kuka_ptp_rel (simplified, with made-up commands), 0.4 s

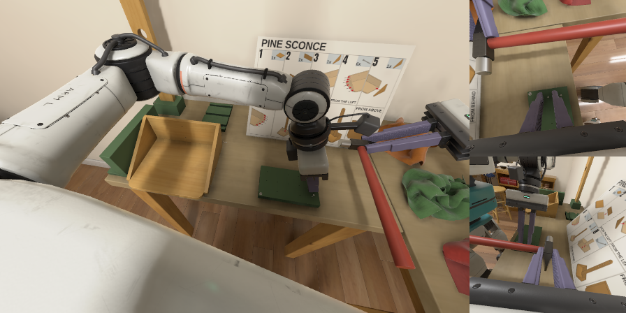R joints 63 47 -46 69 -56 96 -77, 506 -198 125, -15 85 -50, 98 18 0, 21. L joints 92 14 -92 102 88 -66 8, 403 -99 40, 6 -37 -92, -99 -17 0, 21. Torso joints 293. Base. Head 20 52. Camera 141 26 415, 58 21 -79, 34 -94 0

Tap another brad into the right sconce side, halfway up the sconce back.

R: GRIP(0.0)
L: PTP_REL {A1 -0.02, A2 0.08, A3 -0.01, A4 0.08, A5 -0.02, A6 0.01, A7 -0.01}
L: GRIP(0.2)
